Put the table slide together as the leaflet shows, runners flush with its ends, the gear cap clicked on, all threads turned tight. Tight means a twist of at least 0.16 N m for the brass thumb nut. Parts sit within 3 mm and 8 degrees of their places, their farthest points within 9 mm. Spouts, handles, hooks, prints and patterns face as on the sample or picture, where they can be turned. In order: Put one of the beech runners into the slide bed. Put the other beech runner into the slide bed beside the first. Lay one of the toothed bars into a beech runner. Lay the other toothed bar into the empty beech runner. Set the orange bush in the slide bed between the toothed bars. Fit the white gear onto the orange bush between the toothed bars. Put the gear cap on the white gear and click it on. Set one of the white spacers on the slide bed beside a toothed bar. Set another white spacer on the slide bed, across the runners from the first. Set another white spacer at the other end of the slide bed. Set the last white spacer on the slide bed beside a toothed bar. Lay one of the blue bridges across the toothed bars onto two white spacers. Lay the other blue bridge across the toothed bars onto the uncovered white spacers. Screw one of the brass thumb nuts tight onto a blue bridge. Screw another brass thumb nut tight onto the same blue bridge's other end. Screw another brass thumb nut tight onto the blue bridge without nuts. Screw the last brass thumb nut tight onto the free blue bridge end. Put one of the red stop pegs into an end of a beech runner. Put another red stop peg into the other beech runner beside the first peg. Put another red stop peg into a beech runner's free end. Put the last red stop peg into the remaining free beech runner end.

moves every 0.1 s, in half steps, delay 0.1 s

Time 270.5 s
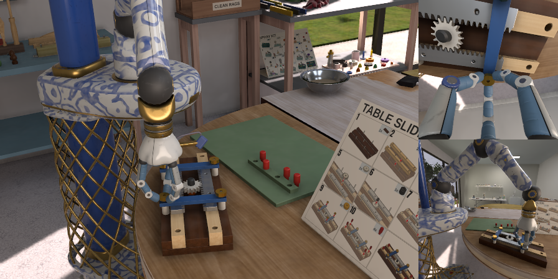C525 R467646489498600500462499407018t500483645i516508645m486508646e460529549

R497502501500616500500
R497502501500616500500
R497502501499616502500
R500500500499616502500
R498500499499616502500
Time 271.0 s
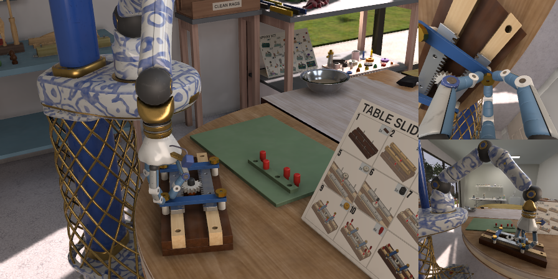C525 R468646489499600501400499496018t500482645i516507645m486508645e471532552

R498502499498614499500
R498500499497614501500
R498500499499614502500
R498500499499614502500
R498500499499616502500
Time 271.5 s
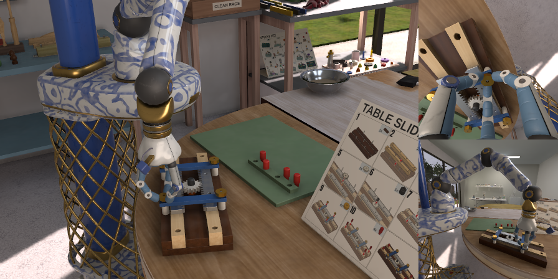C525 R468646489500600500445500584018t500482645i515508645m484507646e480535554

R498500499499616502500
R498500499500594500500i488490493m516489491
R498500499498550499500
R496500498499516502500
hold
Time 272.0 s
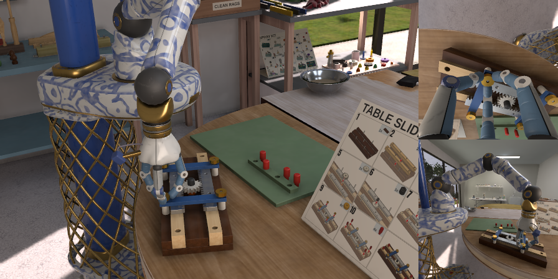C525 R468646489500600500507500600018t500483645i515508646m484508646e485538555

hold
hold
R500500500500500500500
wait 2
Rt500515493i487489492m517489490
R500500500500500500500
hold
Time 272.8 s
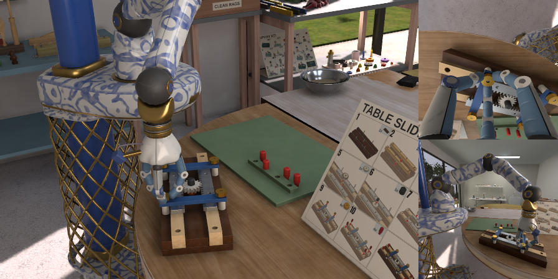C525 R468645489500600500509500600018t500483645i515508646m485508646e485539555

hold
hold
R498500499500496500500t500511495i490492494m513491493
R496500500500492500500t500504498i496497498m504497498
R496500500500484500500t500499500i501500500m499500500
R498500499500472500500t500499500i501500500m499501500
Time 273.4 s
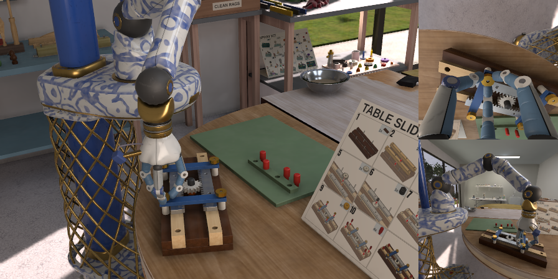C525 R468645489500600500506500600019t500482646i515508646m484508646e485538555

R498500499501438498500t500498500i502500500m499501500
R498502499501402498500t500498500i503501500m499502500
R499500502501382498500t500496500i504502500m498502500
R499498502500378500500i503502500m498502499
R502498501498378499500
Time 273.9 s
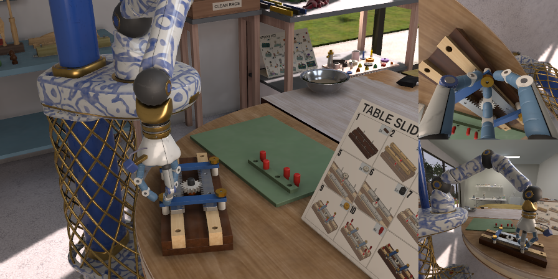C525 R468646489500600501445500584026t500479646i518510646m481510647e480535554

R500500500499380497500i502501500m498502500
R500500500501380498500t500499500
R500498500500378500500t500499501i501501501
R502498501500378500500
R502498501500378500500
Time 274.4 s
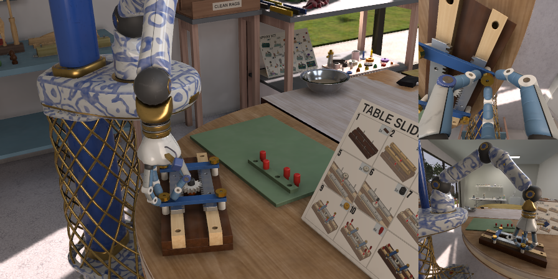C525 R467646489500600500402500479032t500476646i521512646m479512646e469531551

R500498500501380498500i500501500
R500500500501380498500
R500500500498380499500
R500498500498378499500
R500498500500378500500
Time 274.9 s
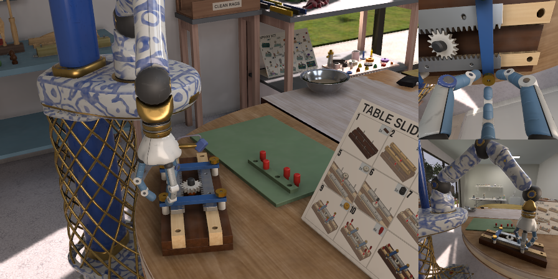C525 R467646489500600500463500407033t500476647i521512647m479512646e462529550

R500498500500380500500
R502500501500380500500
R500500500500380500500
R500500500500378500500
R500498500500380500500
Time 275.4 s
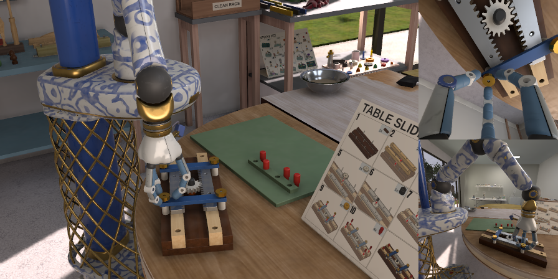C525 R467646489499600500566500424033t500476647i521513647m479512646e452529548

R499498502500380500500
R500498500498380499500
R500500500498380499500
R500500500500378500500
R500500500500380500500e454518490
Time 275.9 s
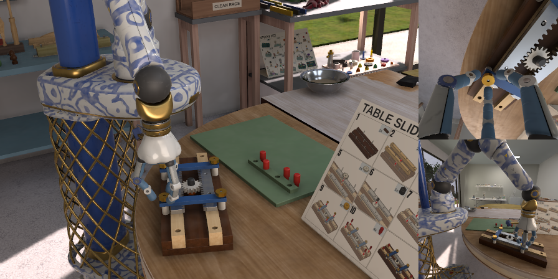C525 R467646490500600499594500533033t500476647i521513647m479512646e440531546

R500498500498378499500
R499498502498380499500
R500498500498380499500
R500500500498380499500
R500500500498386499500
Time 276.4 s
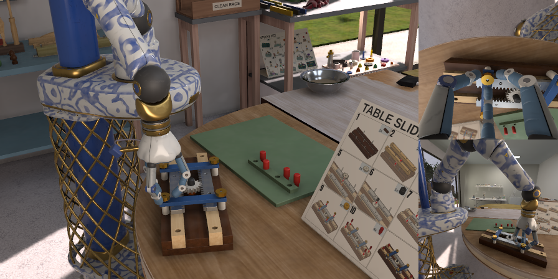C525 R467646490500600500525500597033t500476647i521513647m479512646e431534544

R499500502500428500500
R500500500500472500500
hold
hold
R500490500
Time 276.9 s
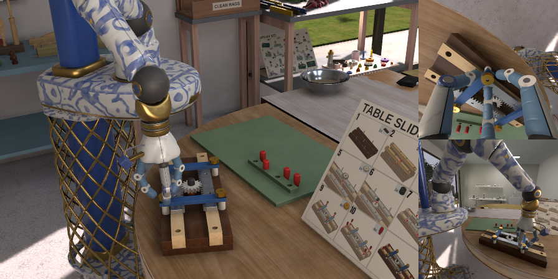C525 R467646490500600500471500596033t500476647i521513647m479512646e427537543

R500482500
R500478500
R500478500
R500486500
hold
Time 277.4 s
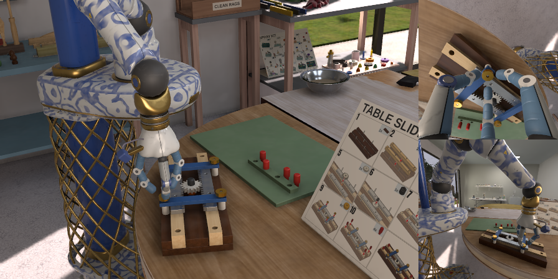C525 R467642490501600500471500596033t500476647i521513647m479512646e427535545

hold
R501508498
R500514496
R500520496
R498518499
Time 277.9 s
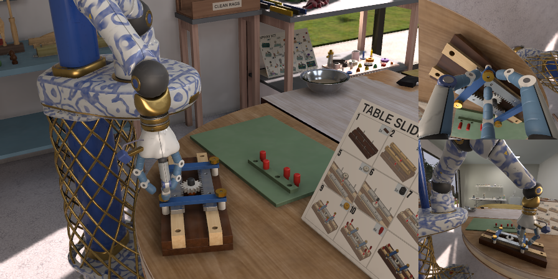C525 R467643489500600500472500596033t500476647i521513647m479512646e427536544

R500510500
R500504500
hold
hold
R499490502
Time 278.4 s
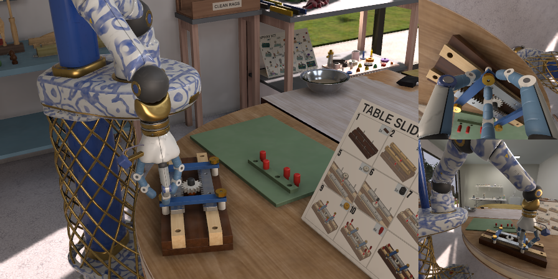C525 R467645489500600500472500596033t500476647i521513647m479512646e427537543

R500482500
R500478500
R500478500
R500486500
hold
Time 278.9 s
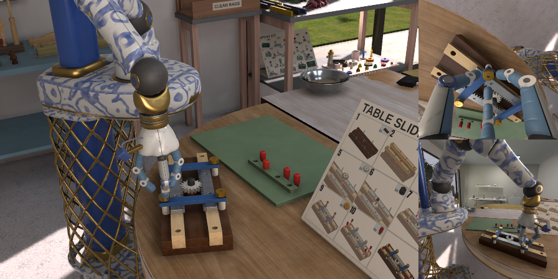C525 R466641489501600500472500596033t500476647i521513647m479512646e427535545

hold
hold
R501508503
R501516503
R500522500
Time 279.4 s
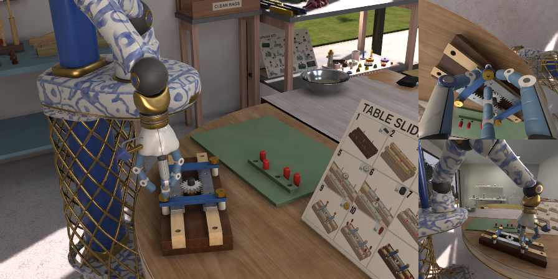C525 R467642489501600500472500596033t500476647i521513647m479512646e427535545

R500520500
R500512500
hold
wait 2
R500502500t500506500i496497500m504498500
R500504500
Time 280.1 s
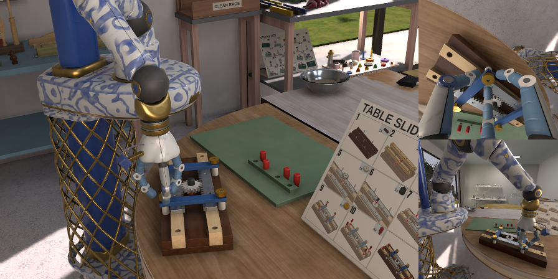C525 R467645489500600500472500596033t500476647i521513647m479512646e427537543

R499506497500508500500t500506500i496497500m504498500
R498504499500520500500t500506500i495497500m504498500
R500502500500546500500t500506500i495497500m500501500
R500500500502580501500t500501500i495497500
R500500500502604501500t500503499i498499499m502498499
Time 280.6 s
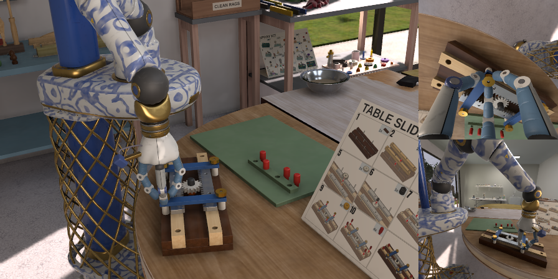C525 R466646489501600500495500600021t500484648i515509647m482511647e429537543

R499502502502612501500t500508496i491495495m509493496
R502500501500614500500t500513493i484492490m516489491
R500500500500614500500t500516492i480489488m520487489
R500500500503612499500i480490488m519487489
R501500498503612499500
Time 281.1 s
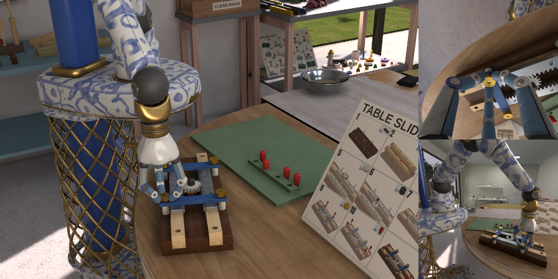C525 R466646489500600500582500558017t500486646i515507646m484511646e437532545

R501500498501614498500i480492488
R501498498500612500500m517486490
R499500497502612501500
R499500497502612501500
R497500496500614500500
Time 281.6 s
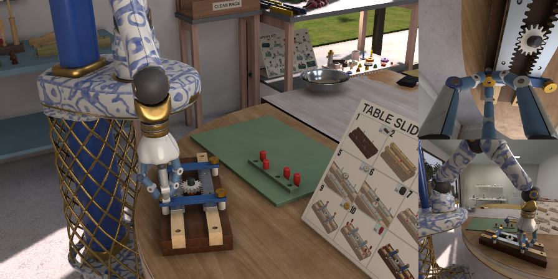C525 R467646490501600500588499453017t500486646i515507646m485511646e449529547

R496500498500614500500i478493488
R496500498500612500500
R496500500502612501500
R496500500502614501500
R495502502502614501500
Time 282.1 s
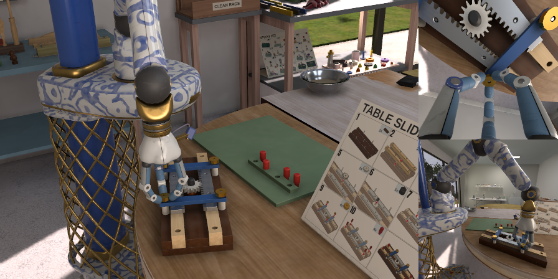C525 R467646490500600499516499401017t500486646i515507646m484511646e457528549

R496500503500614500500
R495500502500612500500
R496502503502614501500
R496502503502612501500
R498500504502614501500
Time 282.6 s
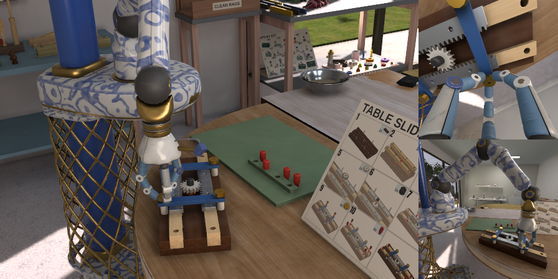C525 R468646489500600499418500443017t500486646i515508646m484511646e469530552

R498500504502614501500i478494488m516486490
R497502505502614501500
R497502505502612501500
R498502504502612501500
R498502504502612501500
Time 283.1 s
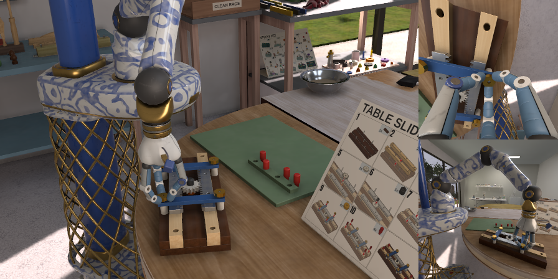C525 R468646489500600500405500530017t500486647i514508646m484510646e476533553

R500502504502614501500
R502502505502614501500
R502502505502614501500
R503502504502612501500
R503502504500588500500
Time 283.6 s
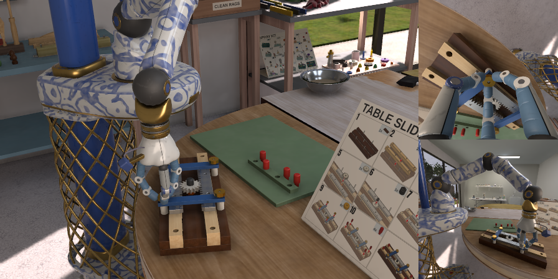C525 R467646489500600500476500597017t500486647i514509646m483510646e484538555

R503502504500546500500
Ri479492488m518488489
hold
hold
R500500500500500500500
hold
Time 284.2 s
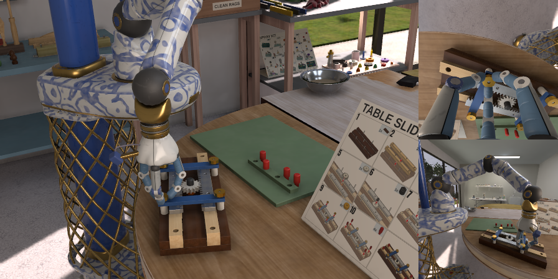C525 R467646489500600500507500600017t500486646i514509646m483510646e487540555

hold
hold
R500500500500500500500
hold
hold
hold
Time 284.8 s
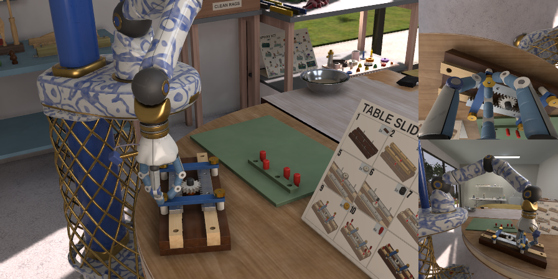C525 R467646489500600499508501600017t500487646i513509646m483510646e487540555

R504500502502494501500t500509495i486493492m514491493
R505502503502490501500t500503499i496498498m504497498
R505502503502484501500t500499500i501500500m499500500
R505502503502472501500t500499500i501501500m499501500
R504502502502434501500t500499500i501501500m498501500
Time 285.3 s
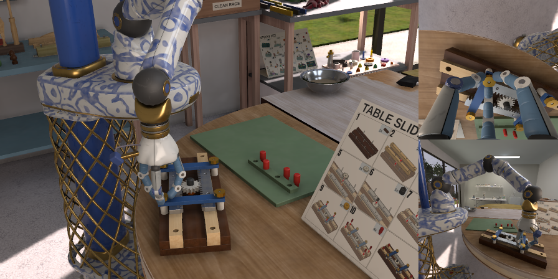C525 R467645489500600500503500600020t500485647i515510647m482511646e487540555

R503502504503398499500t500498499i501502499m498501500
R501500503501378498500t500492499i504503499m494503500
R501500503500376500500t500490499i506503500m496502500
R501500503500376500500t500492500i504501500m498501500
R500500500500376500500t500497500m501499500
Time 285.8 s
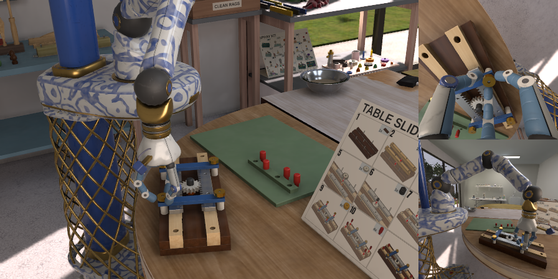C525 R467646489499600500427500568032t500477646i519512646m478513646e481536554

R498498499501376498500
R500498500501376498500t500501500
R500498500500376500500
R500500500500376500500
R500500500501378498500
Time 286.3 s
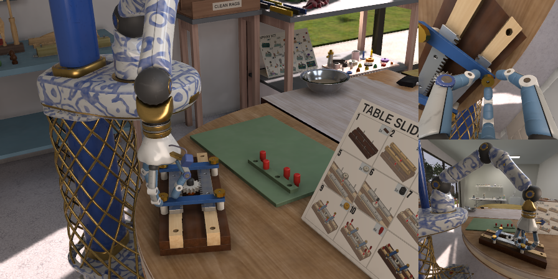C525 R467646489499600499411499454034t500475646i521512646m478512646e470531551

R500498500501376498500
R500498500498376499500
R500500500498376499500
R500498500500378500500
R501498498500378500500
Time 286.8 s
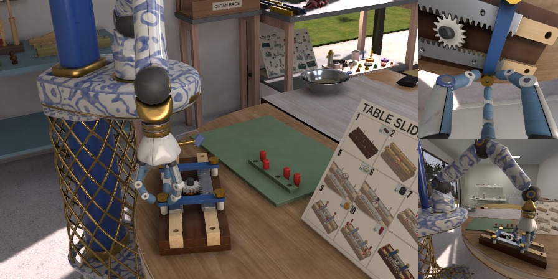C525 R467646489500600499491499400034t500475646i521512646m478512646e461529550

R501498498500376500500
R500500500500376500500
R500500500500376500500
R500498500500376500500
R500498500500376500500
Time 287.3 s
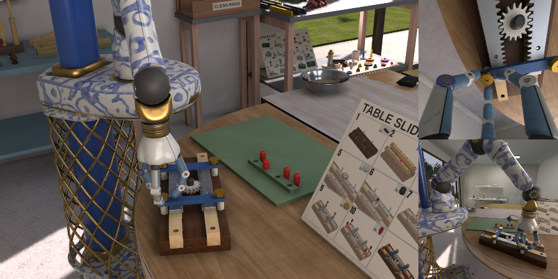C525 R467646489500600500585500447033t500475646i521512646m478512646e451529547

R502500501501378498500
R502500501499378497500
R500500500498376499500
R500498500498376499500
R500498500498378499500
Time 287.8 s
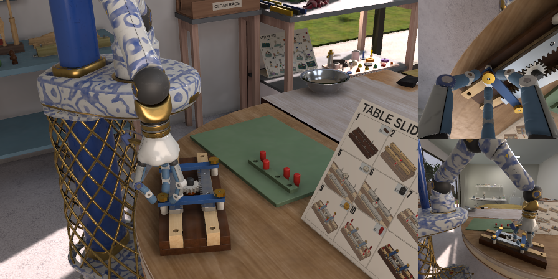C525 R467646489500600501578499562033t500475646i521512646m478512646e439532545

R500500500498378499500
R498500499497386501500
R500500500497426501500
R500498500500472500500
hold
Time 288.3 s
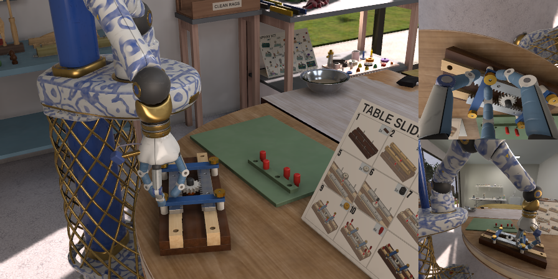C525 R467646489500600500504500600033t500475646i521512646m478512646e433534544

R500500500
R499500502500500500500t500502500i499499500m502499500
R496502503t500504500i497498500m504498500
R494504504500502500500
R494504504500514500500t500504500i497498500m504498500
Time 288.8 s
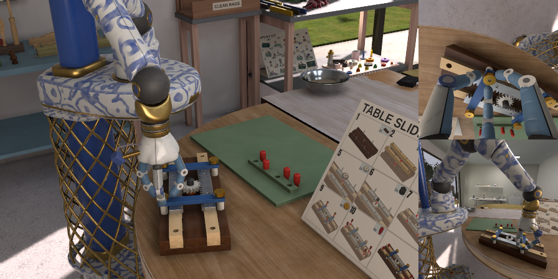C525 R466646489500600501502499600029t500478646i519511646m481511647e433535544

R497502501500532500500t500504500i497498500m504498500
R500500500500562500500i497498501m501500500
R500500500502590501500t500504501i497498501m499500500
R497500501503604499500t500499500i496498500
R500500500501606498500i497499500m499499500
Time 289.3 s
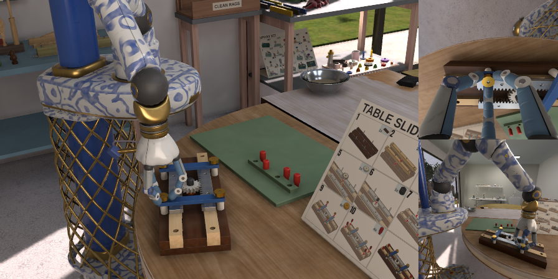C525 R466646490500600501551499586022t500482647i516509647m482511647e436533545

R500500500500606500500t500505498i492496496m508495497
R500500500502606501500t500512495i485492491m516490492
R500500500502606501500t500516493i480489487m521488488
R498500499500608500500
R498500499500608500500t500512494m519488489
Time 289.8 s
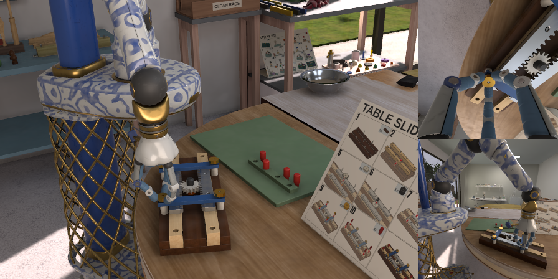C525 R466647490501600500600499508018t500485645i515507646m484510646e444530546

R498500499502608501500i480492489
R498500499502608501500m518487489
R496500498500606500500
R498500499500606500500
R497500501502606501500
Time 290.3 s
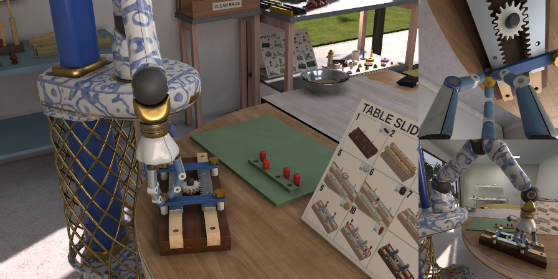C525 R466646490501600499563498423018t500485645i516506646m485511646e453528548

R496500500502608501500
R496500500502608501500i479494489m517487490
R495500502502606501500
R496500503502606501500
R498500504499608502500
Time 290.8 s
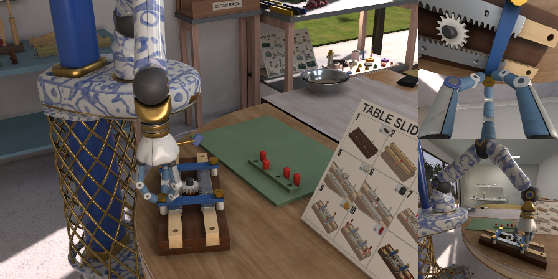C525 R467646490500600499463499407018t500485645i515507646m484510646e465529551

R498500504499608502500
R498500504502608501500
R496502503502608501500
R497502505502606501500
R497502505500604500500i478495489m516484489
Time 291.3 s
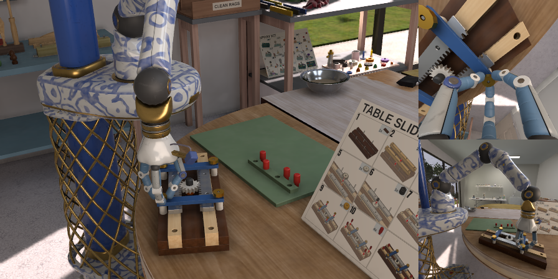C525 R467646489499600499403499477018t500484646i516506646m487513646e474532553

R498502504500590500500m513483490
R499500502500574500500
R501502503502566501500
R501502503502562501500
R501500503500562500500
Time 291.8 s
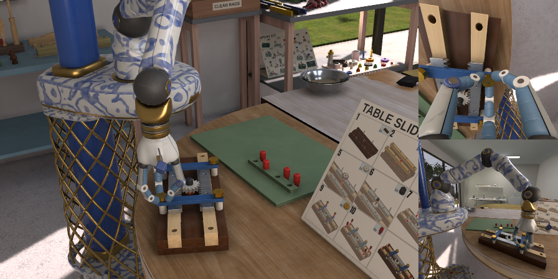C525 R467646489499600500408499539017t500484646i515506646m486511646e479535554

R501502503500562500500
R501502503500562500500t501513493i479496489m514483489
R501500503500560500500
R501500503500546500500
R499500502502530501500
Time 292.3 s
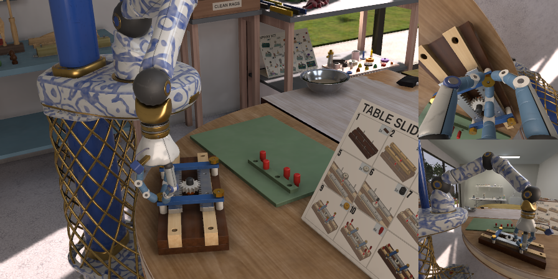C525 R467646490499600500441500581018t500484646i515506646m486512646e484537555

R500500500502522501500i478497489m513481489
R500500500500496500500
R500500500498488499500
hold
hold
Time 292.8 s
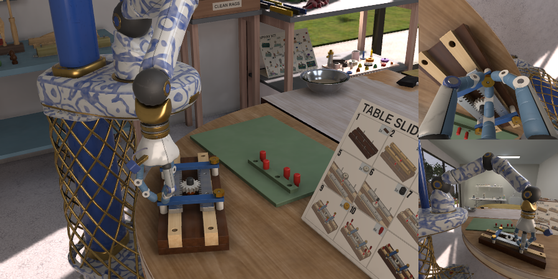C525 R467646490500600500445500584018t500484646i514506646m485511646e484538555

Rt501514493i479498490m513481489
R500500500500504500500
R500500500500522500500
R500500500500542500500
R500500500500552500500t501514493m513479489
R500500500500482500500
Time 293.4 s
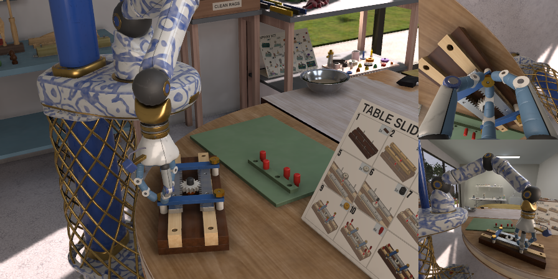C525 R467646490500600500457500590018t500484646i514507646m486512646e485539555

Rt501514493m511477489
hold
hold
hold
R500500500500520500500
